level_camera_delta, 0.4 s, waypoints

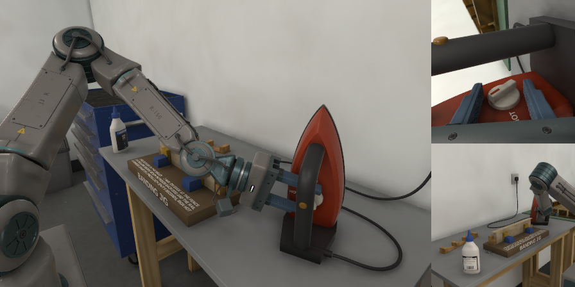R 169 274 426, 93 28 -23, -21 93 30, 51. Base. Camera 364, -1 34 94, 100 2 0

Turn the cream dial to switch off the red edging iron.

R500499500500500500488
